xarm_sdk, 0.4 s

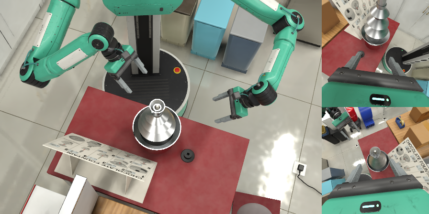R 497 -39 478, 38 49 -78, 80 -60 1, 85. L 552 273 297, -2 -72 -70, -100 2 0, 85. Camera 1126 -9 1683, -40 4 -92, 6 100 2
right.set_servo_cartesian([497.3, -39.4, 478.1, 179.5, -38.4, 53.3])
right.set_gripper_position(654)
left.set_servo_cartesian([551.9, 273.1, 297.5, -180.0, -45.8, -91.5])
left.set_gripper_position(654)

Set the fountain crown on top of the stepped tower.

finish()
